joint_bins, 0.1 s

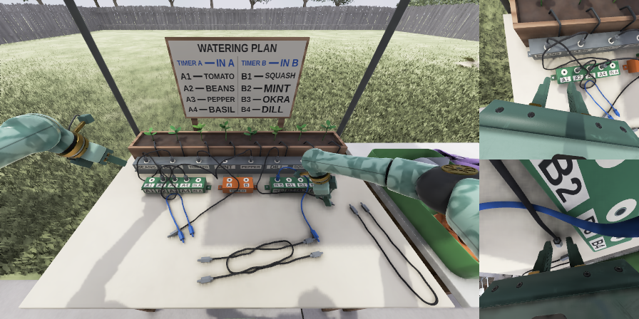R joints 83 34 -105 70 107 -111 11, 514 -352 24, -18 -47 -86, 93 -38 1, 28. L joints 72 73 -64 96 102 -73 22, 558 420 194, 47 -16 -87, -34 -94 -1, 34. Torso joints 312. Base. Head 0 43. Camera 159 0 573, 73 0 -68, 0 -100 0

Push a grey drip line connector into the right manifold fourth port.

127 129 128 130 126 130 129 0 128 128 128 128 128 128 128 78 128 128 128 128 128 128
